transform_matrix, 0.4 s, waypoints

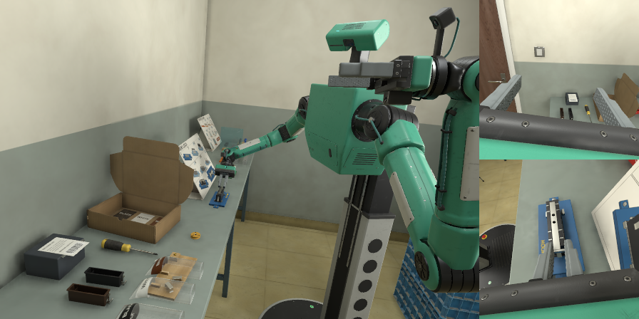R 422 -473 58, 26 76 -60, 95 -32 1, 17. L 406 503 642, 93 -36 -7, -37 -92 -13, 110. Base. Camera 680 975 623, -22 -94 -27, -97 20 9
right matrix: 0.182 0.949 0.259 0.422 0.567 -0.317 0.761 -0.473 0.804 0.008 -0.595 0.058; gripper: 0.017
left matrix: 0.019 -0.369 0.929 0.406 -0.146 -0.921 -0.362 0.503 0.989 -0.129 -0.071 0.642; gripper: 0.110
base: 0.000 0.000 0.000

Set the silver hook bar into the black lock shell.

right matrix: 0.180 0.950 0.255 0.422 0.568 -0.312 0.762 -0.473 0.803 0.008 -0.596 0.055; gripper: 0.000
left matrix: 0.018 -0.369 0.929 0.406 -0.146 -0.921 -0.362 0.503 0.989 -0.129 -0.070 0.642
